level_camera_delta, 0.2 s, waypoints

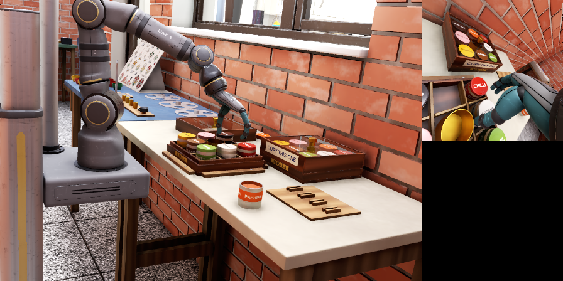R 82 278 1199, 1 100 0, 88 -1 -47, 62, tips 13 1 105, 18 76 106, 3 76 105. Base. Camera 1175, 2 25 97, 100 -9 0

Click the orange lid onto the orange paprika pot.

R523494562500493500501t500500500i500501500m500500500 B500500500
